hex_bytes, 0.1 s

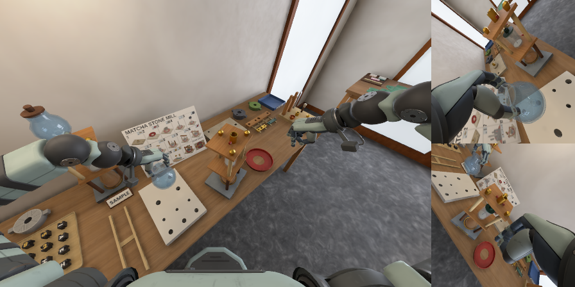R 259 359 312, 0 100 0, -79 0 62, 0, tips 17 37 68, 15 39 104, 5 36 63, -9 34 55. L -210 472 287, 0 100 0, -64 -1 -76, 45, tips 13 -7 105, 20 -65 105, 5 -65 105, -8 -36 47. Base. Head 0 49. Camera 779, 0 75 66, 100 0 0

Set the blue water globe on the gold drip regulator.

800800800800800800FFF80080080080080080080080080080080080085E7617157FF7FF8319F2800800800800800800800800800800800800800800800800800
